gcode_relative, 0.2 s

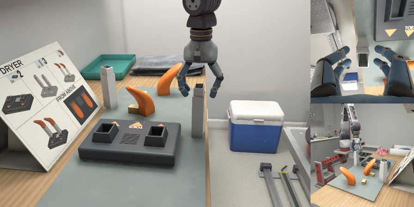R 587 -225 164, -1 0 -100, 100 -8 -1, 59, tips 18 -38 147, 18 38 147, -18 38 147, -18 -38 147. Base. Camera 593 532 473, 15 -89 -42, -99 -15 -4

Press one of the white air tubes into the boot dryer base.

G91 G1 X0.2 Y-0.5 Z-21.7 A0.1 B0.2 C-0.1 S49.7
M100 (thumb) 0.0 0.9 0.0
M100 (index) 0.0 0.1 0.0
M100 (middle) 0.0 0.1 0.0
M100 (ring) 0.0 -0.1 0.0
